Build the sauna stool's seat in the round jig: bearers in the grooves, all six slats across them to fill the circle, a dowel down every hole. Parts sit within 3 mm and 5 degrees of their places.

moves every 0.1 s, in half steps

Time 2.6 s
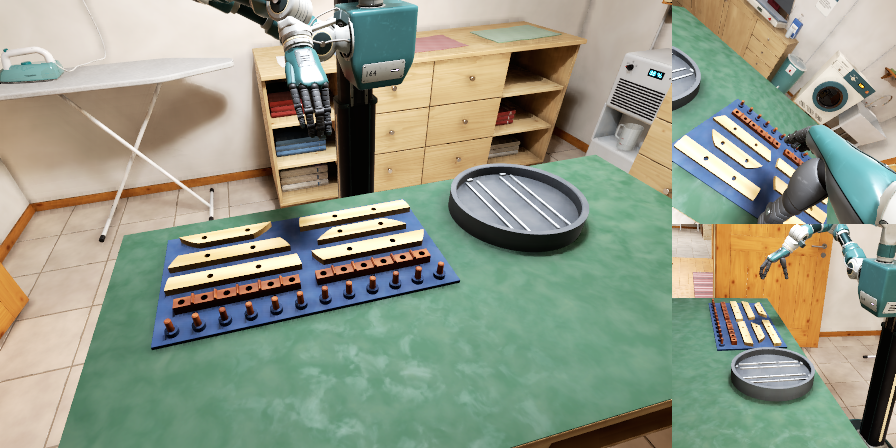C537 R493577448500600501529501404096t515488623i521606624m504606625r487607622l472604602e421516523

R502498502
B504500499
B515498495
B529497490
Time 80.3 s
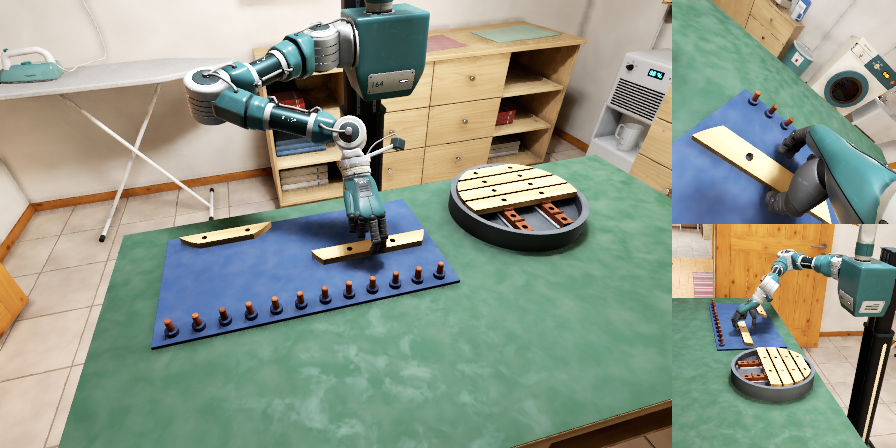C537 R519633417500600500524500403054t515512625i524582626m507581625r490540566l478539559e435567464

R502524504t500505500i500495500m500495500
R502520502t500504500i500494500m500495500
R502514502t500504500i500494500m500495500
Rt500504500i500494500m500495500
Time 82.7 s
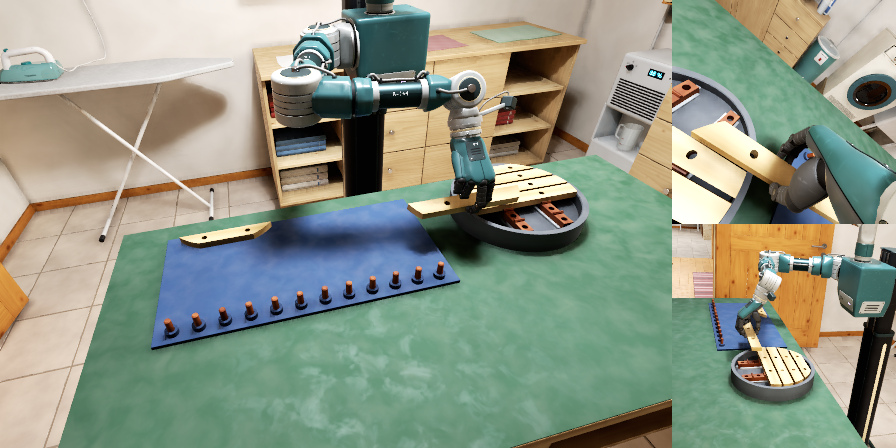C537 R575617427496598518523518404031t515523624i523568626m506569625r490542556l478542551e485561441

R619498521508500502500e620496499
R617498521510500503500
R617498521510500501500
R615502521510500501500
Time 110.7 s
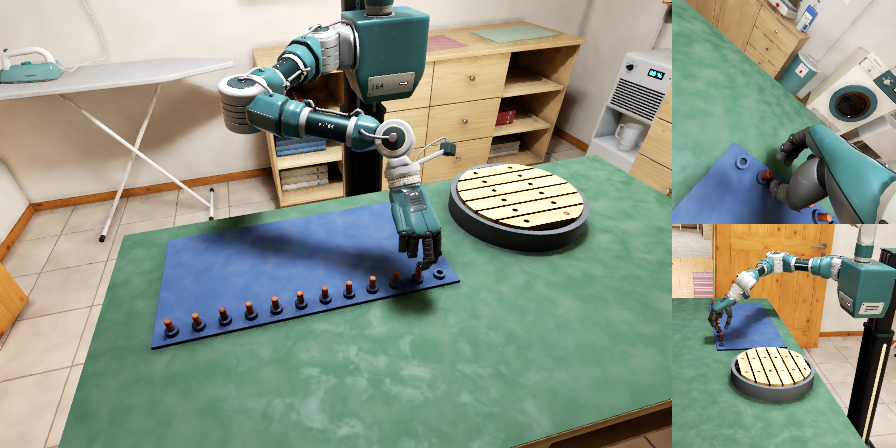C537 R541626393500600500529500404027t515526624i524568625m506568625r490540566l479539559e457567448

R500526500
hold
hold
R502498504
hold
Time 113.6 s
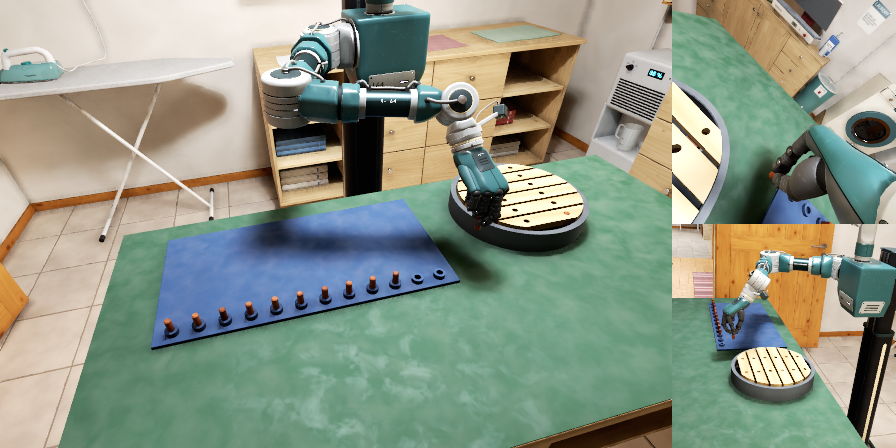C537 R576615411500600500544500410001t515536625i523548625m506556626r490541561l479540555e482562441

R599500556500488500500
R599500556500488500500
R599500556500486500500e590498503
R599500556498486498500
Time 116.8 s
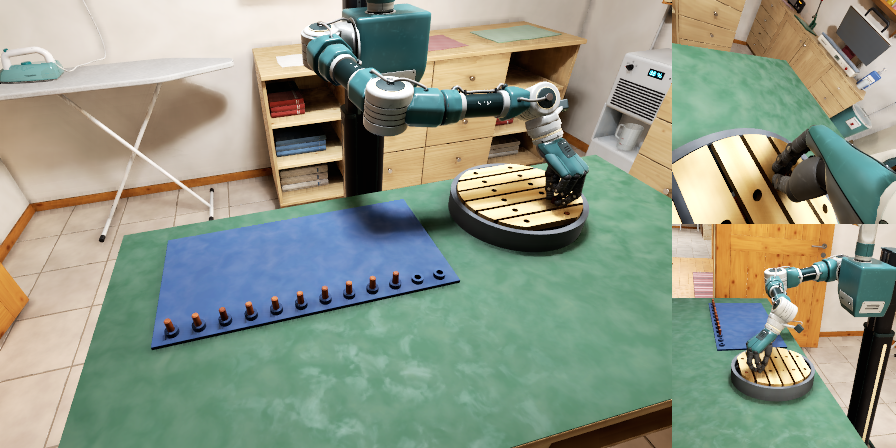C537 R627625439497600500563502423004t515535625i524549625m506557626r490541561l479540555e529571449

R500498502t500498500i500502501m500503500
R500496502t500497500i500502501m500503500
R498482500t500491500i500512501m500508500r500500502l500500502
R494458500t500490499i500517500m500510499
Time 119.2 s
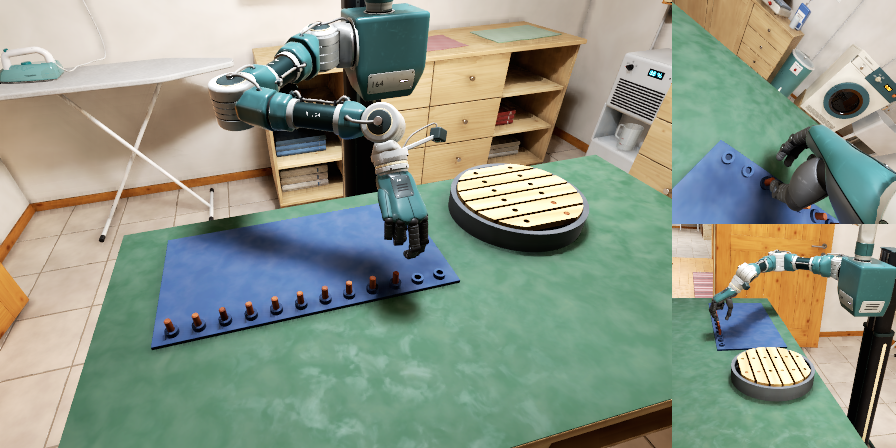C537 R533618392500600500525500403027t515526624i524568626m506568625r490540566l479539560e452566451

R461554482500504500500
R484554493
R498538500
hold
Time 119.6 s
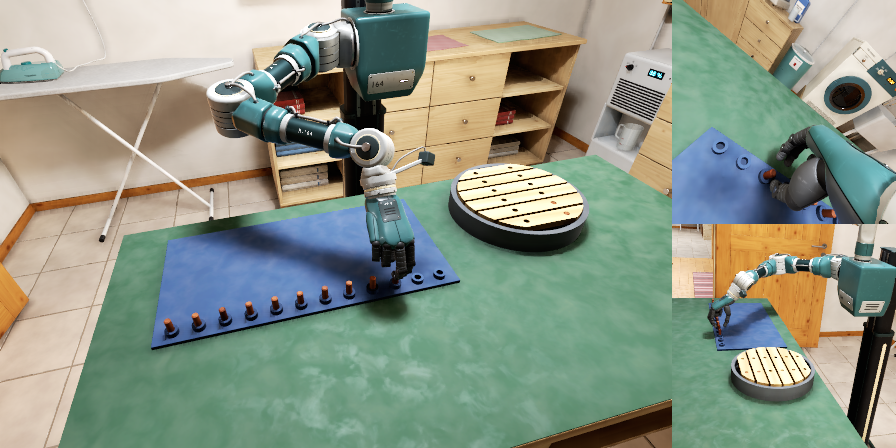C537 R529628390500600501524501403027t515526624i524568626m506568625r490540566l479539560e450570453

R502502502498502500500
hold
hold
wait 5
R504510502500498500500t500504500i500494500m500496500
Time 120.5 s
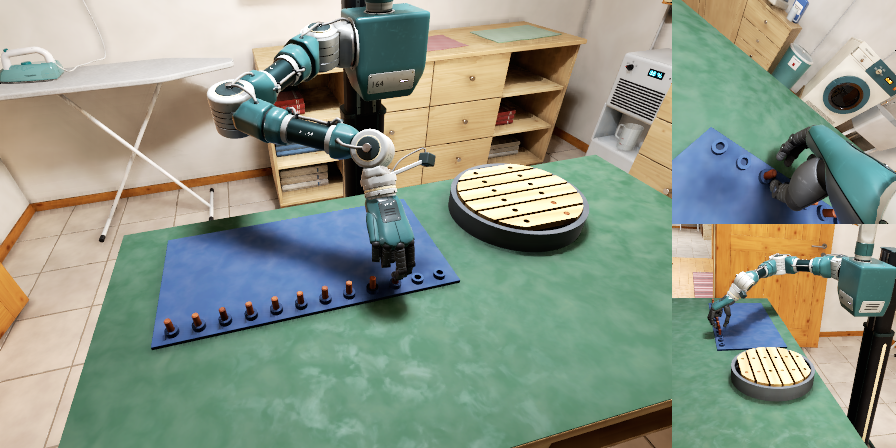C537 R529628390500600500524500403027t515526624i524568626m506568625r490540566l479539560e450571453

R504522500502498502500
R504530500t500504500i500494500m500496500
R502526502t500504500i500494499m500496500
R502518504i500494500m500496500
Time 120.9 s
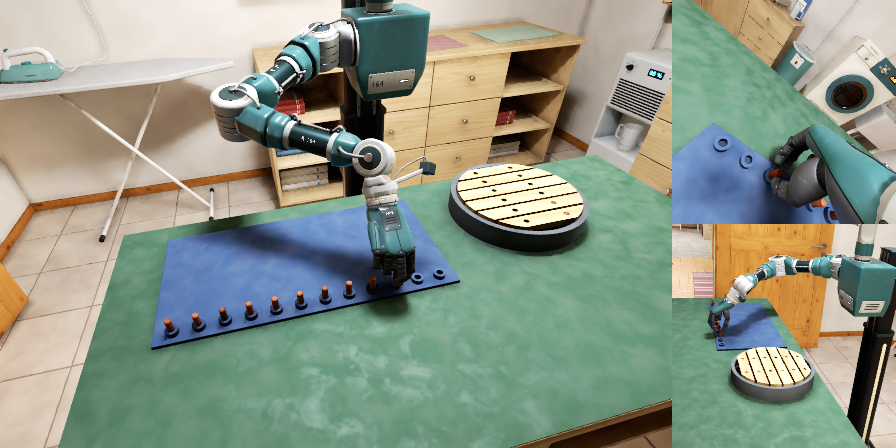C537 R530633389499600501524501403016t515531624i524561625m506563625r490540566l479539560e451573453

Rt500503500i500495500m500496500
Rt500504500i500495500m500496500
Ri500494500m500496500
Rt500504500i500495500m500496500
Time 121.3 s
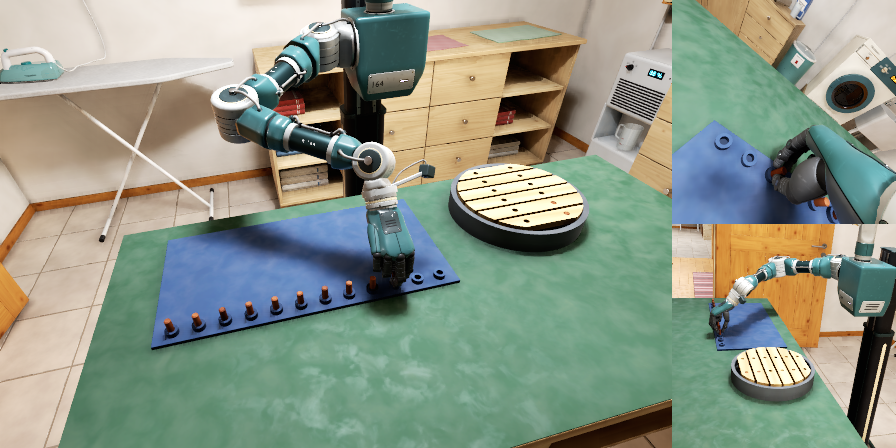C537 R530634390499600501524501403007t515535624i524554626m506558625r490540566l479539560e451573453

Rt500502500i500496500m500495500
Rt500503499i499498499m500499499
R502484502t500505499r500501498l500500498
R502460502t500505498r500500497
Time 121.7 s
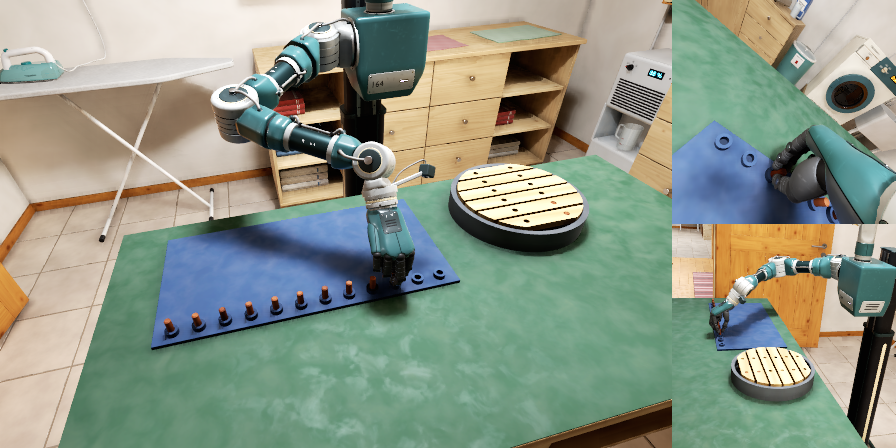C537 R530634390499600501524501403005t515535625i524552626m506556625r490540566l479539560e451573453

R510434509498498500500l500500497e498470496
R521420517500496500500t500503499m500498499r500500497e504464492
R542424530500494500500e517468487
R568444544500492500500l500501498e531482482
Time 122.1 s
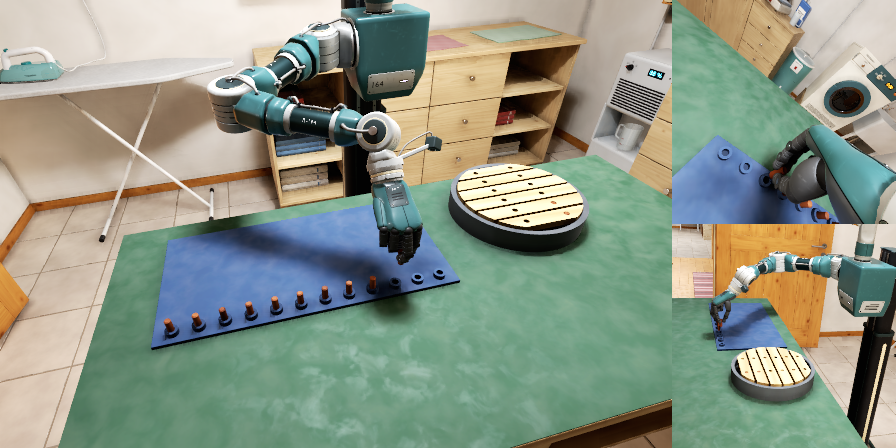C537 R532621391499600501526501403004t515536624i523553626m506557625r490540562l479539556e452567451

R587468555500488500500e543488476
R595486560500486500500
R597496562500486500500
R599500564500488500500
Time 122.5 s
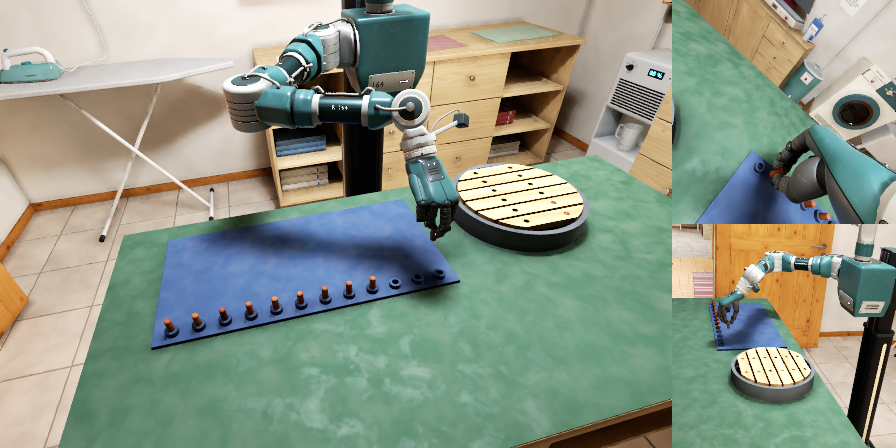C537 R552615403500600500535500406004t515536624i523553626m506557625r490540561l479540555e462566446

R599500564500488500500
R599500564500488500500e573504480
R597500564500486500500e577498482
R599500564500486500500e583496485
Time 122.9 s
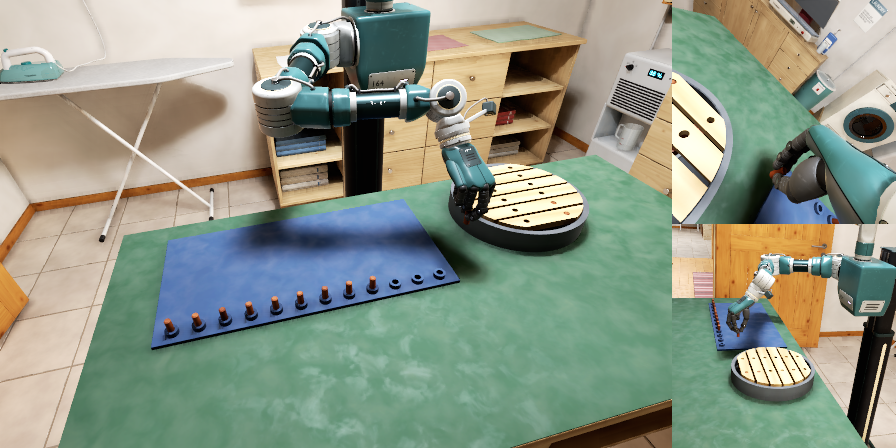C537 R571615416500600500543500410004t515536624i523553626m506557625r490540561l479540555e477566442

R599500564500486500500
R599498562500488500500
R597498562500488498500
R597500564500488498500
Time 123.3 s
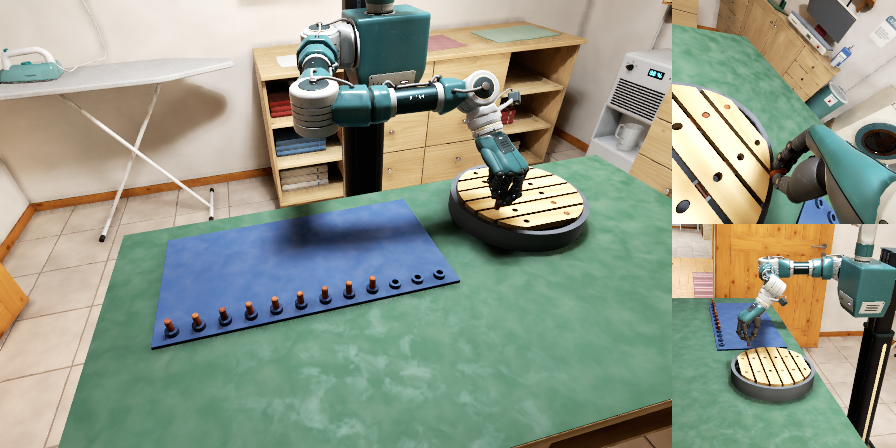C537 R591615428500600500551501414004t515536624i523553626m506557625r490540561l479540555e495567441

R597500564500486500500e594500509
R599500564500486500500e593494513
R599498564498486500500
R597500564498488500500
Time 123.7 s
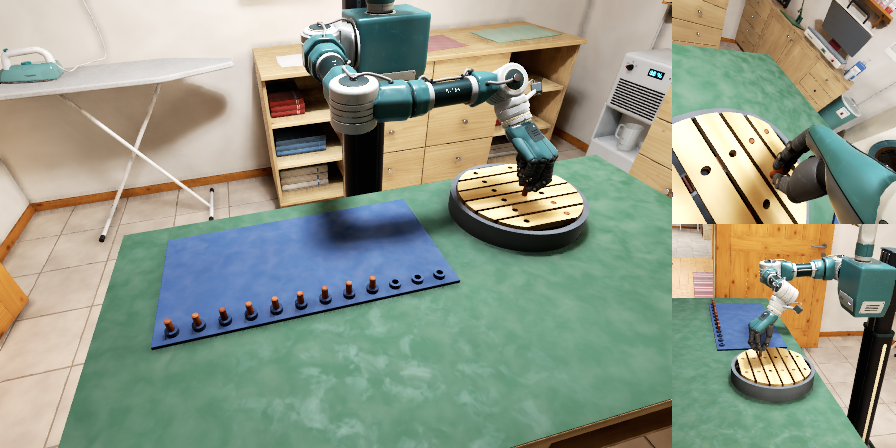C537 R611616440499600500559501419004t515536624i523553626m506557625r490540561l479540555e514567443

R583502555500490498500
R558512539500492498500
R531514522
R512508509
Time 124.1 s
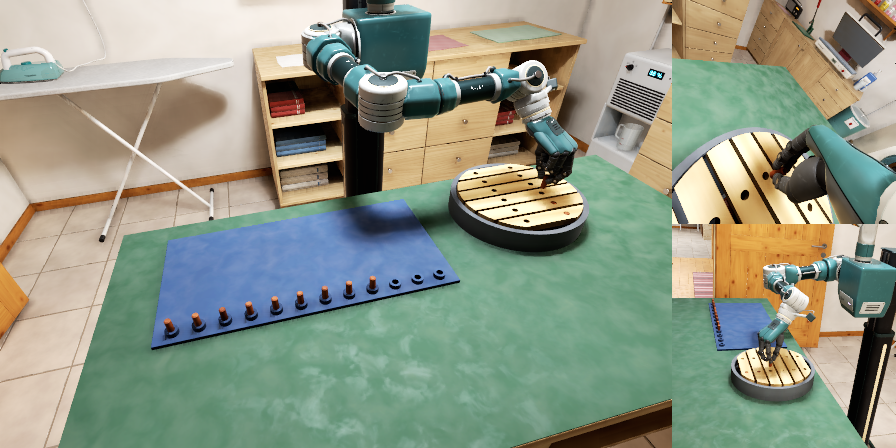C537 R624617448500600500563500423004t515536624i523553626m506557625r490540561l479540555e526569447

hold
hold
hold
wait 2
R498500502
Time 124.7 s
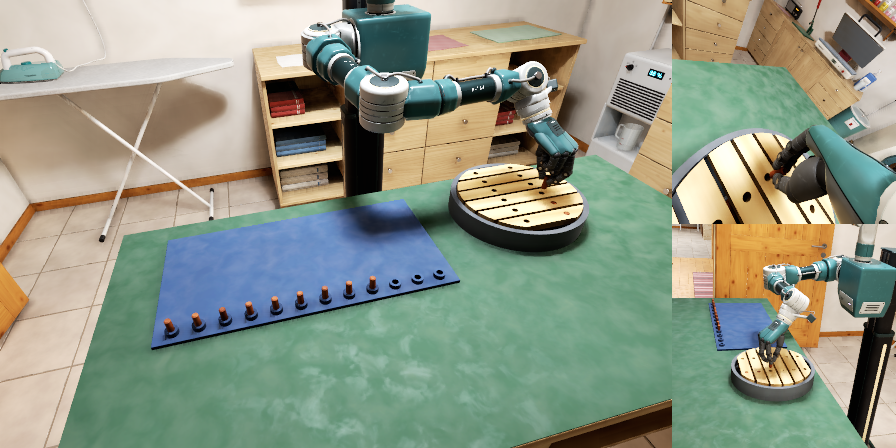C537 R624617448500600500563500423004t515536624i523553626m506557625r490540561l479540555e526569448

hold
hold
hold
R500506504
R500514506
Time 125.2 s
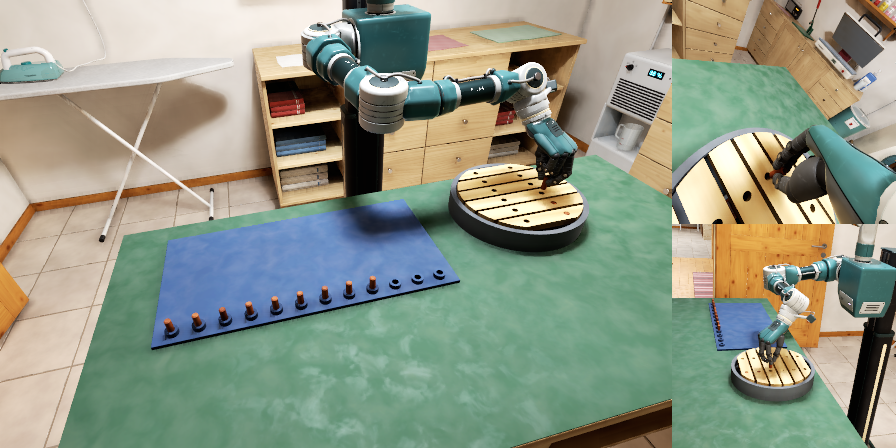C537 R624618449500600500563500423004t515536624i523553626m506557625r490540561l479540555e526569448

R500516506
R500512504
R500510502
R500512502
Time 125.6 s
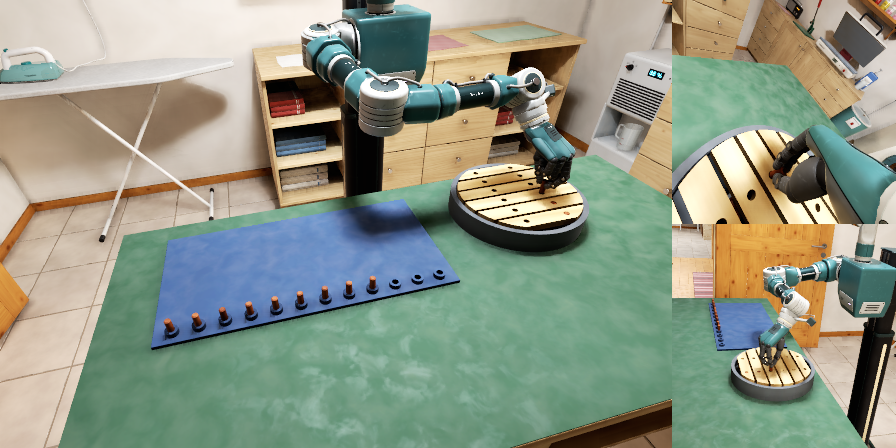C537 R624621449500600500563500423004t515536624i523553626m506557625r490540561l479540555e526571448

R502522502498500504500e508502504
R502528502498500506500
R502520502
hold
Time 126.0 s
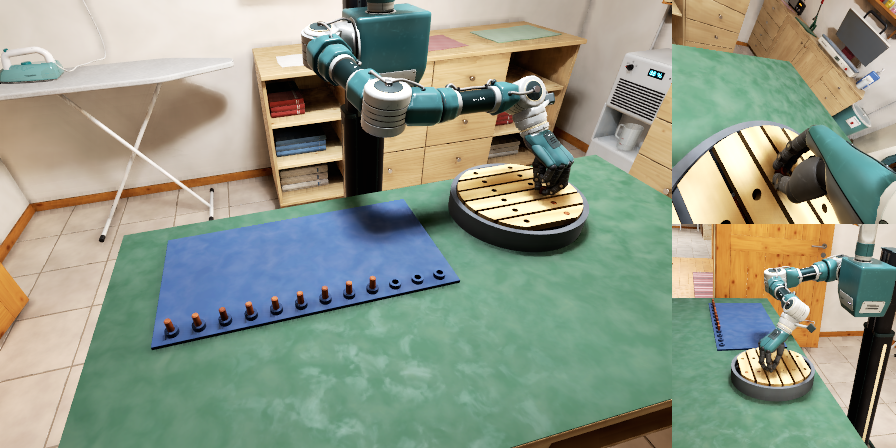C537 R624625449498600499563501423004t515536624i523553626m506557625r490540561l479540555e528572449

R500500502
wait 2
R500500502t500502500i500499500m500499500
R500502502t499500500i500499500m500499500
Rt500499500i500501500m500501500
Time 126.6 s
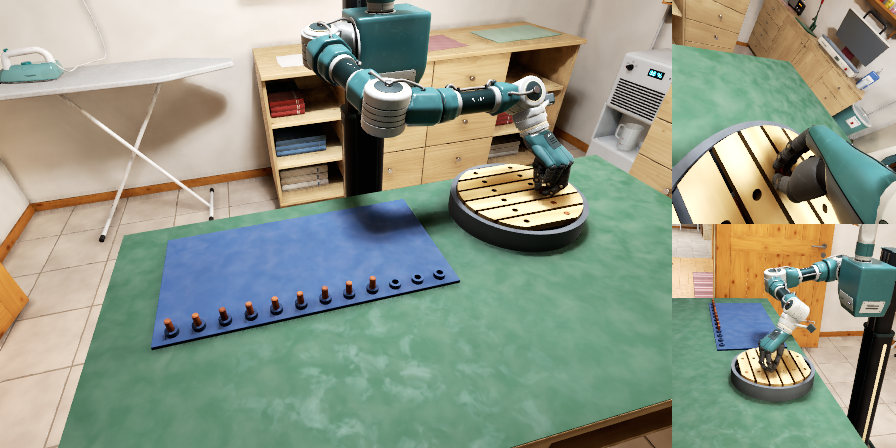C537 R624625449498600499563501423005t515535624i524553626m506557625r490540561l479540555e528572449

R498500502t500498500i500503500m500502500
R498498502t500498500i500504500m500503500
R498492502t500497500i500504500m500503500
R496470500t500492500i500513500m500508500r500500502l500500502
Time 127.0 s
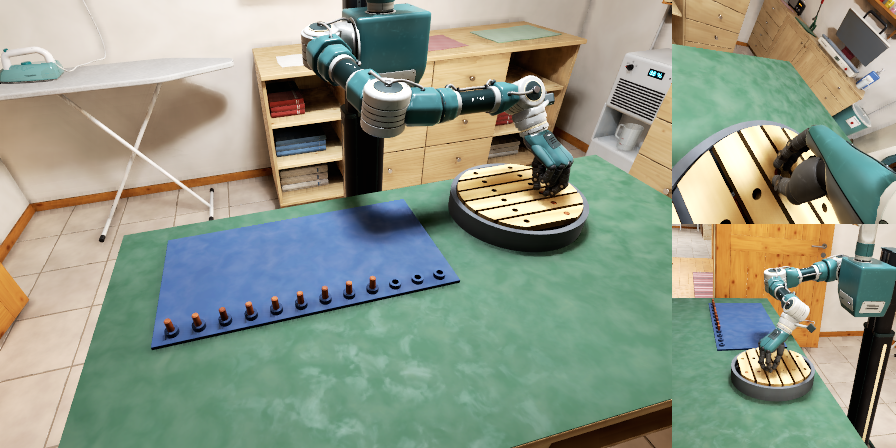C537 R624625449498600499563501423010t515533624i523556626m506560625r490540561l479540555e528572449

R488450495i500512500
R457452476500506500500m500506500
R424470458500510500500r500500502l500500502e431480472
R403486444500512500500
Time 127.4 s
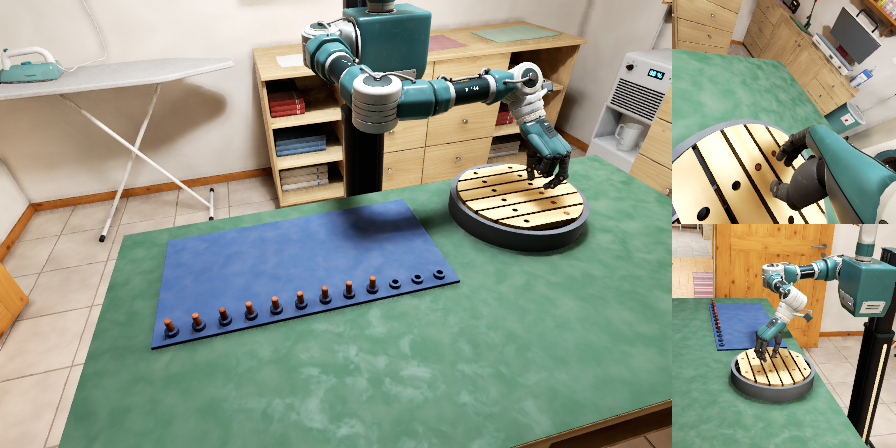C537 R616617445498600499560501420027t515526624i523568626m506568625r490540563l478540557e520568445

R399494442500512500500r500500502
R399500442500514500500r500500502l500499501
R399500442500514500500e401498486
R399498442500514500500l501499501e402496492
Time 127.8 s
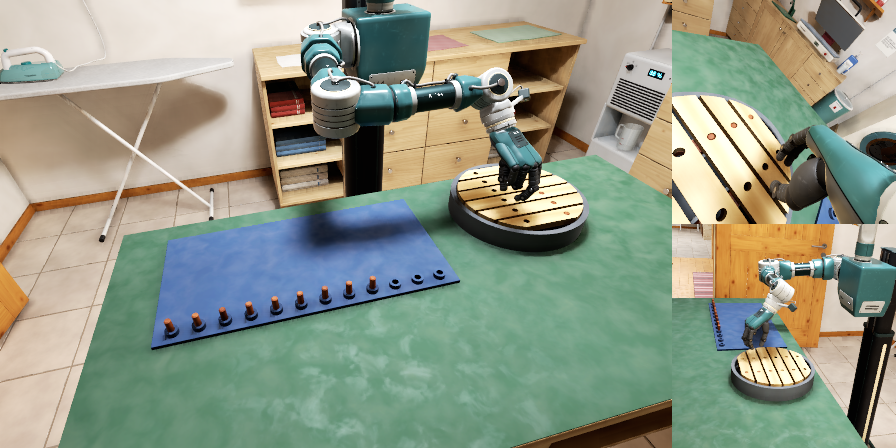C537 R596617432498600499553500415028t515525624i523568626m506568625r490540566l478540559e500567441

R399498442500514500500e402498498
R401500444500514500500e404500504
R401500444500514500500e407496509
R401500442500514500500e413494513
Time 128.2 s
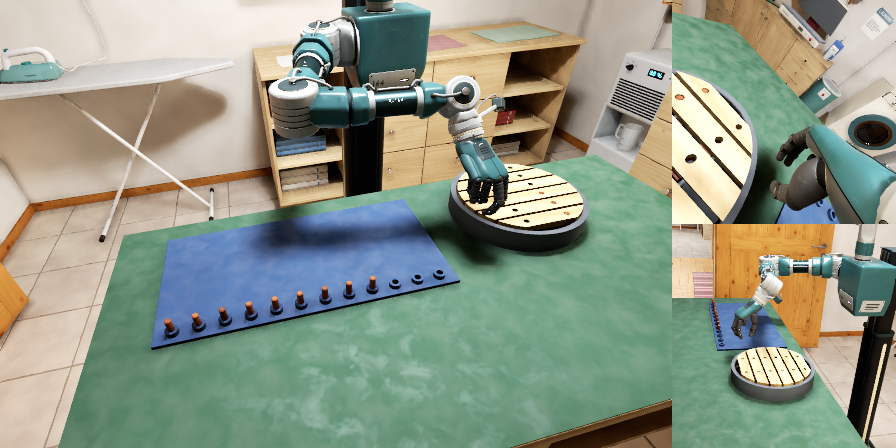C537 R575616420499600500544500410028t515525624i523568626m506568625r490540566l479539559e481567441

R401500442500512500500
R401498442500512500500
R401498444500514500500
R401498442500514500500
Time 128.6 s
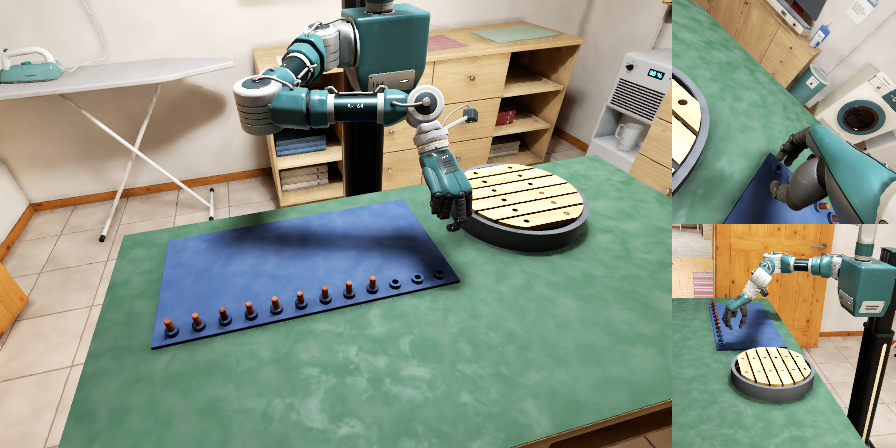C537 R557616410499600500538500407028t515525624i523568626m506568625r490540566l479539559e463566446

R401498442500514500500e430494530
R401498442500514500500e436492530
R401500444500514500500e438492533
R401502444500514500500e446496531
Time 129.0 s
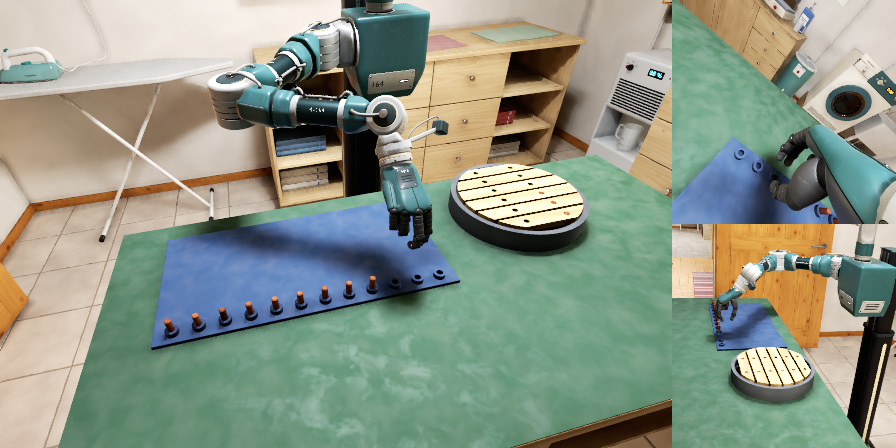C537 R537616398500600500528500404028t515525624i523568626m506568625r490540566l479539559e450565452

R407508447498512500500
R426530458498510500500
R450552471500508500500
R477558487
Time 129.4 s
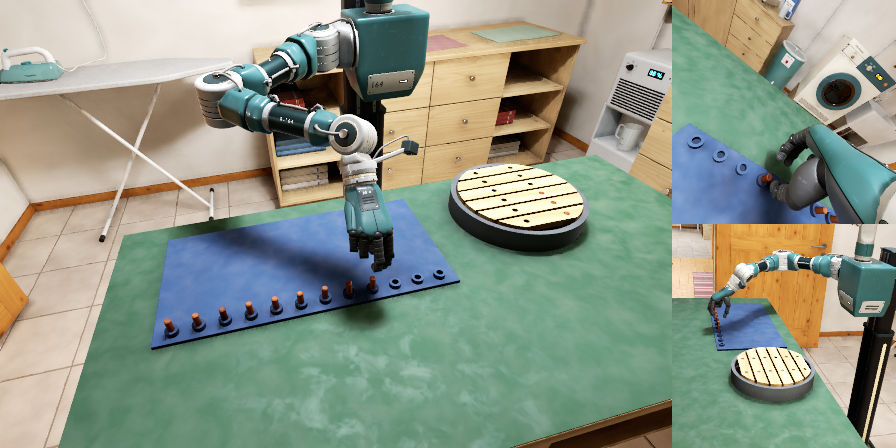C537 R519622387500600500520500402028t515525624i523568626m506568625r490540566l479539559e443567457

R492550496
R500530502
hold
R502500504
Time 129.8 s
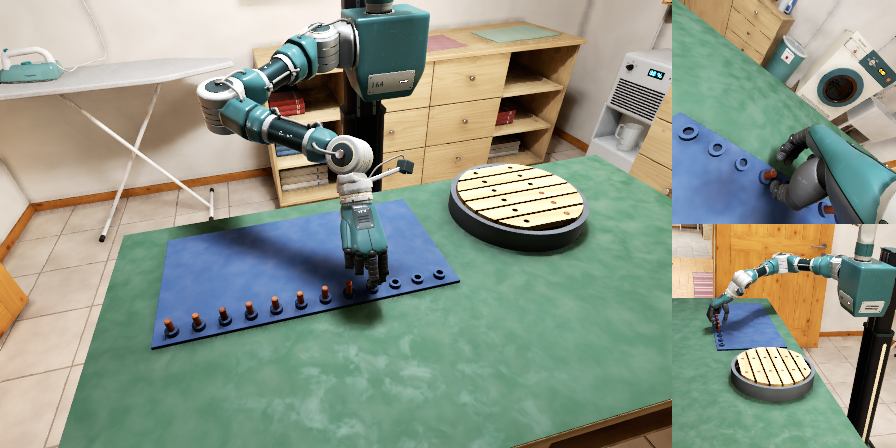C537 R517629386500600500519500402028t515525624i523568626m506568625r490540566l479539559e444570457

hold
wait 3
R504498502
hold
hold
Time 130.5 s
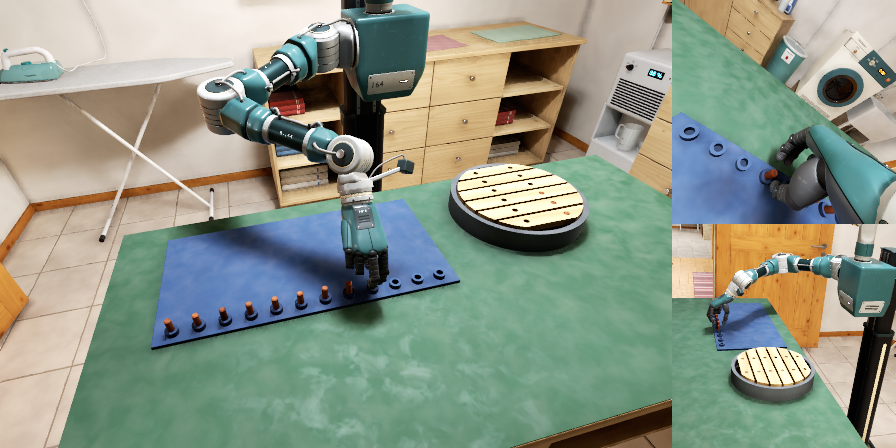C537 R518629387500600500519500402028t515525624i523568626m506568625r490540566l479539559e444570457

hold
R502506504t500505500i500495500m500495500
R504516504
R504524504t500505500i500494500
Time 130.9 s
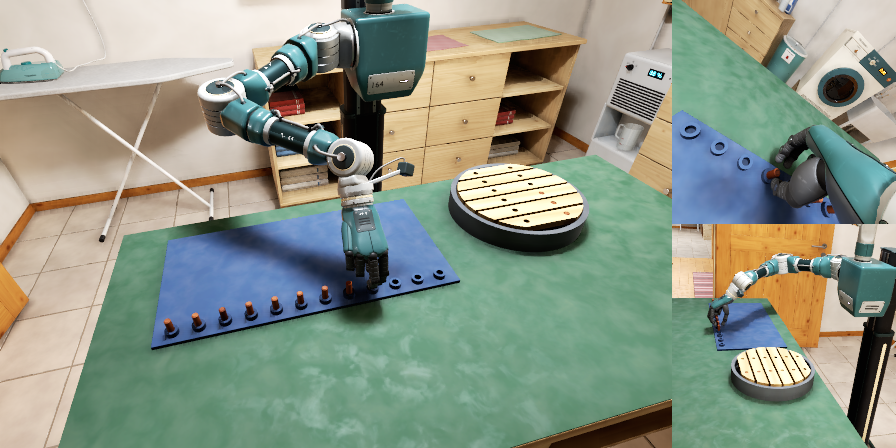C537 R518631387500600500519500402021t515529624i524564626m506564625r490540566l479539559e444571457

R504522502t500505500i500494500m500495500
Rt500504500i500494500
R502504502t500504500i500494500m500495500
Rt500505500i500494500m500495500
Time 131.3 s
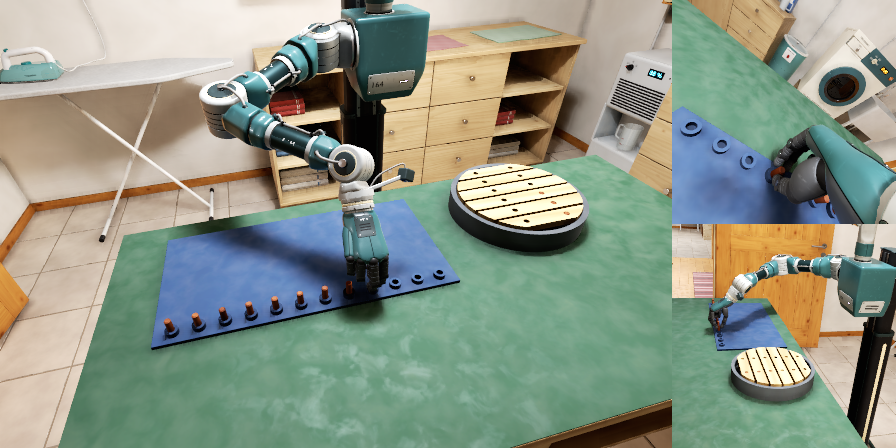C537 R518634387500600500519500402008t515534624i524557626m506559625r490540566l479539559e444572457

Rt500505500i500494500m500495500
Rt500503500i500494500m500495500
Rt500504499i499498499m500499499r500500499
Rt500505498r500500497l500500498
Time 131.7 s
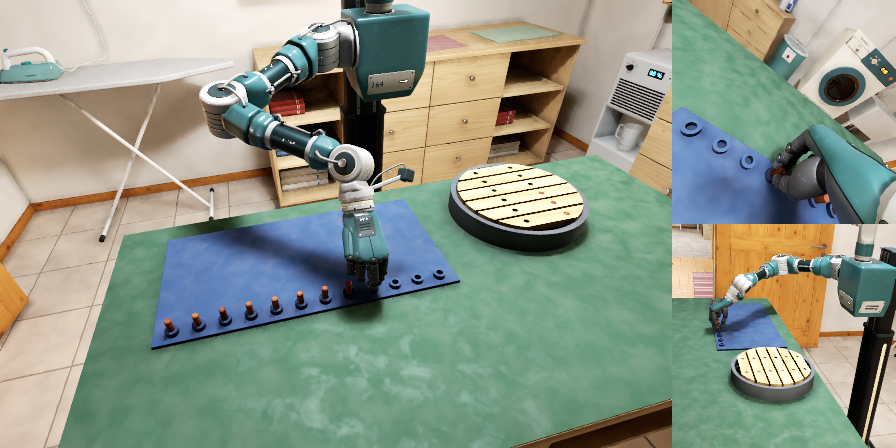C537 R518634387500600500519500402004t515535625i524553626m506556626r490540566l479539559e444572457

R500484502
R502458504i500499499m500498499r500500497l500500497e496478500
R512432509500498500500i500498499r499500497
R525418519
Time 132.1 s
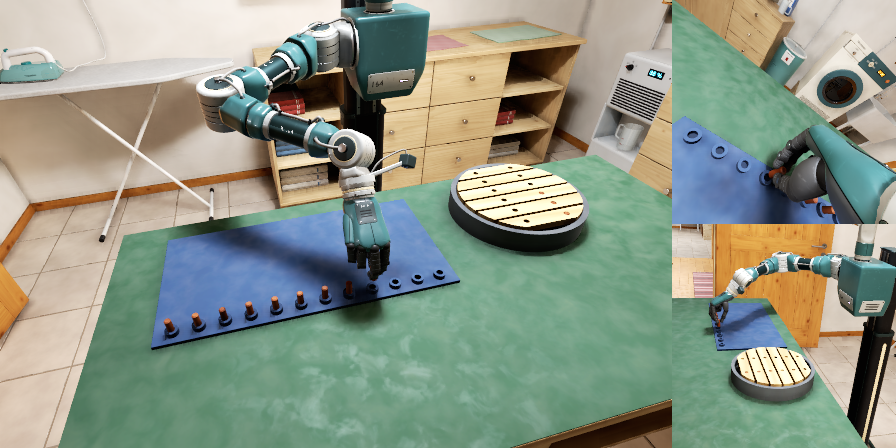C537 R519625388500600500520500402004t515536624i524554625m506557625r490540562l479539556e444569457

R544426533500494500500t501503499r500501498l500501499
R567444550500490500500
R587470561500488502500e535490476
R594488568500488502500e544494472
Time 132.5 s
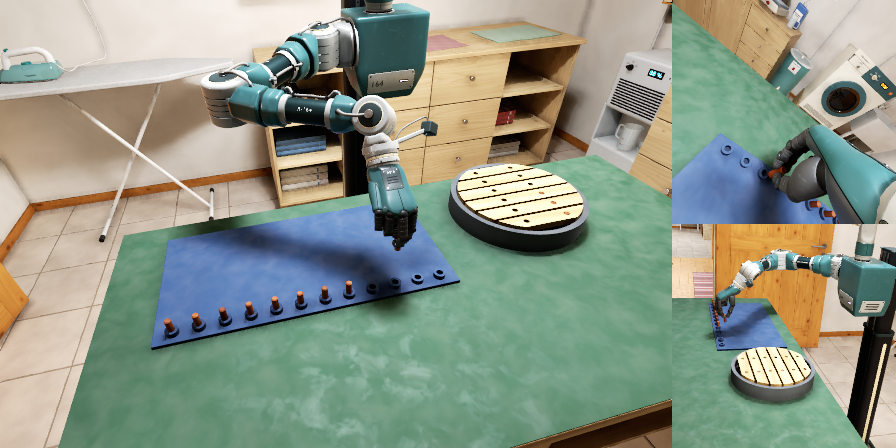C537 R533615397500600500526500403005t515536624i524554625m506557625r490541561l479540555e448565453

R598496568500486500500e552500471
R596500570500486500500e558506471
R596500570500486500500e562504471
R596500572502486500500e570506472
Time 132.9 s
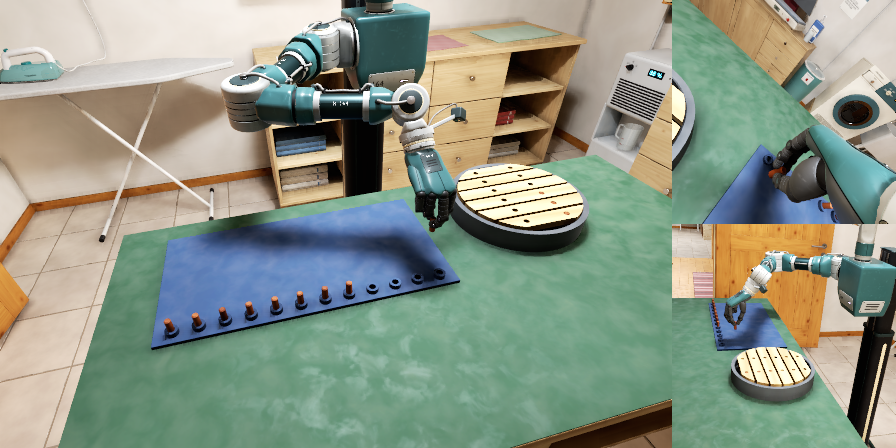C537 R550615409499600500534500406005t515536624i524554625m506557625r490541561l479540555e459565447

R598498570500486500500e572506474
R598500570500488500500e577506476
R596500568500488500500e583502479
R596500570500486500500e585506483
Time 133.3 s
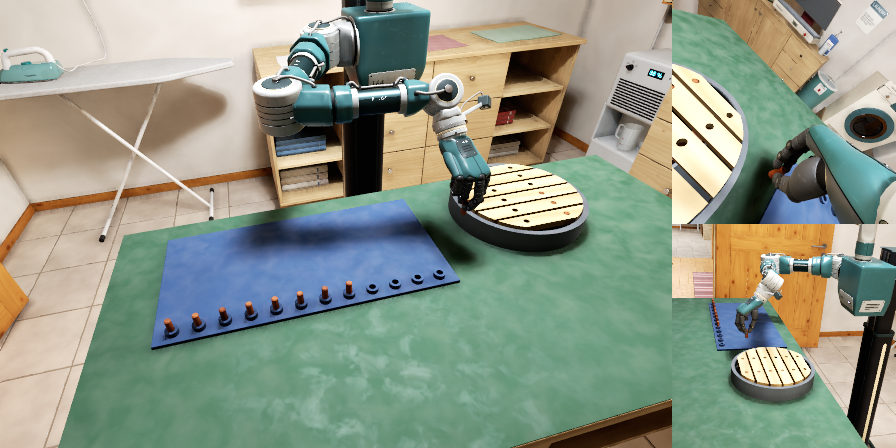C537 R572615424499600500543500410005t515536624i524554625m506557625r490541561l479540555e475566442

R596500568500486500500e589504487
R598500570500486500500e591500491
R596500570500488500500
R596498570500488498500
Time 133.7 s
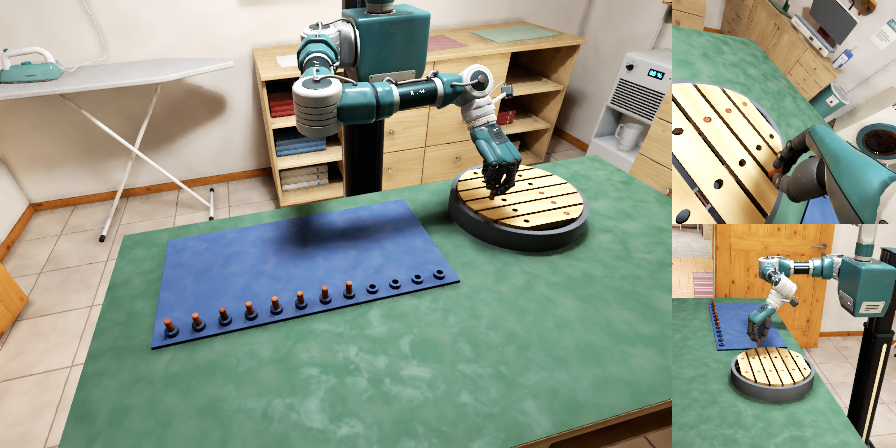C537 R591615438499600500552500414005t515536624i524554625m506557625r490541561l479540555e494566440

R596498570500488498500
R596500570500486500500
R598500570500486500500e601498522
R596500570500486500500e595494525
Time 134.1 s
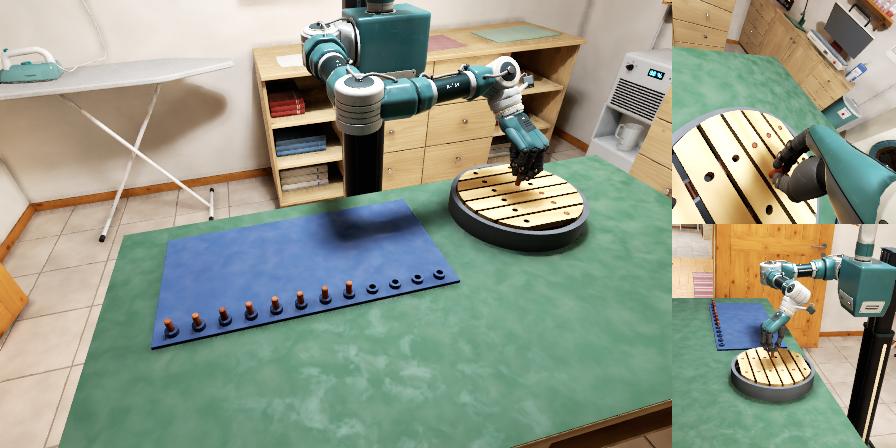C537 R608615450499600500559501419005t515536624i524554625m506557625r490541561l479540555e514567443

R583504559500488498500
R558514543500492498500
R533514524
R511508511498498500500
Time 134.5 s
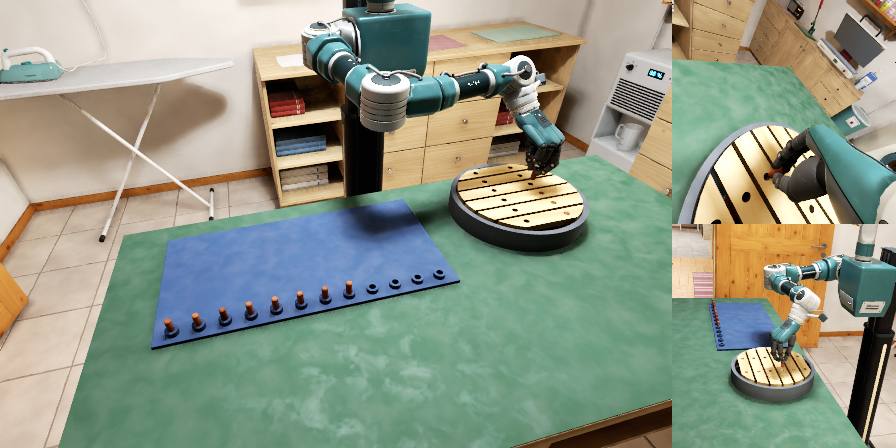C537 R622617459500600501563500423005t515536624i524554625m506557625r490541561l479540555e527568448

hold
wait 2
R500500502
hold
hold
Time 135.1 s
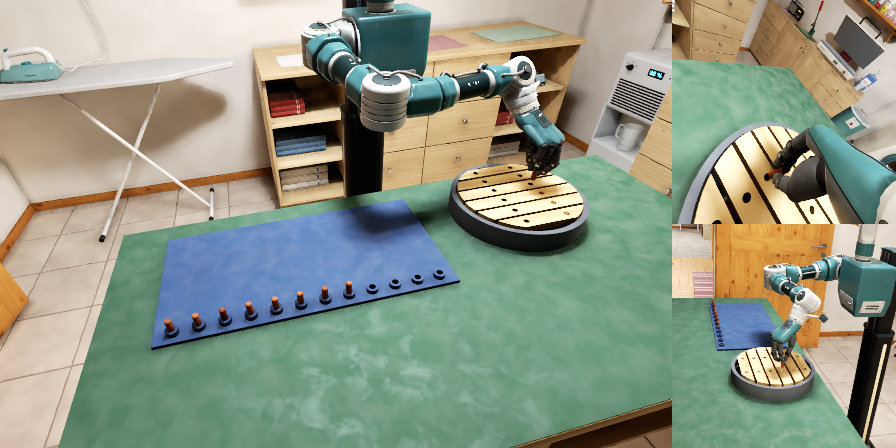C537 R622617459500600500564500423005t515536624i524554625m506557625r490541561l479540555e527568448

R498502502
hold
hold
hold
R498504502
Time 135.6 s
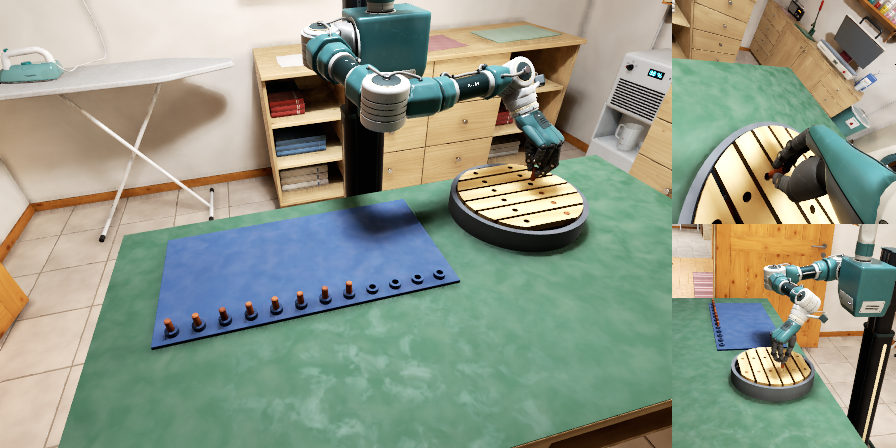C537 R621618459500600500564500423005t515536624i524554625m506557625r490541561l479540555e527569448

R498510502
R498512502
R500510502
R500510502
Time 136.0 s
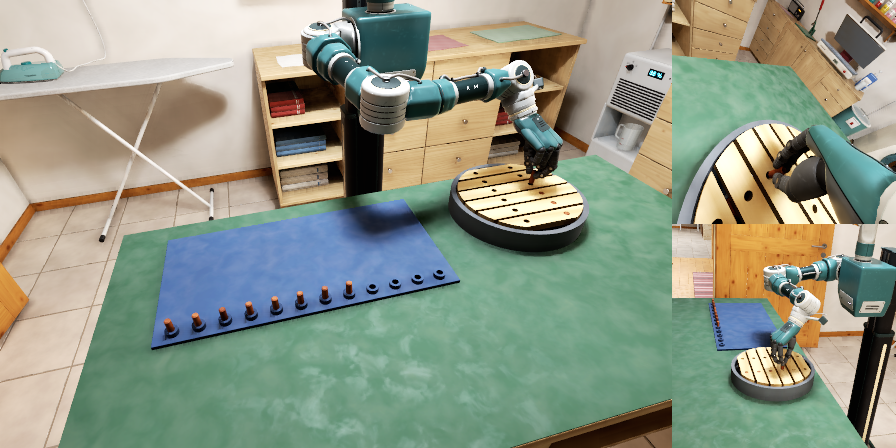C537 R621620459500600500564500423005t515536624i524554625m506557625r490541561l479540555e527570448

R500512502t499504499i500499500m500497498
R500514504496500502500
R502516506490500503500e510514507
R502518508488500503500e512522509
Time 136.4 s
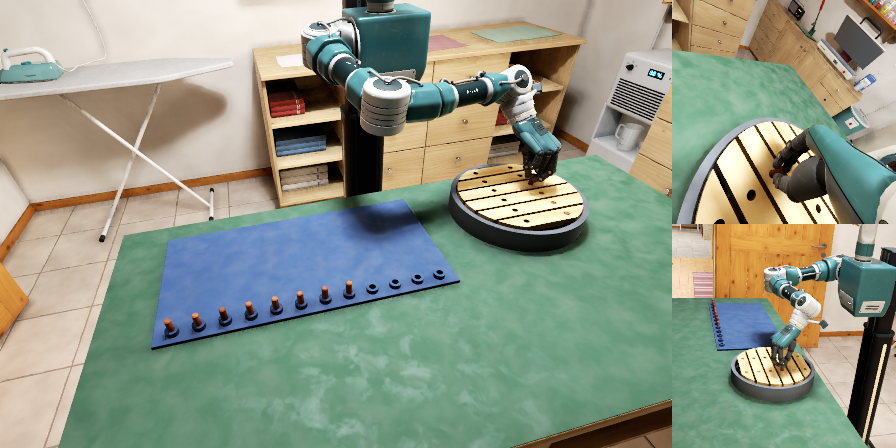C537 R621623459499600497564498423004t515536624i524554626m506557625r490541561l479540555e528571449

R502520506492500504500e508528508
R500514504496500502500
hold
hold
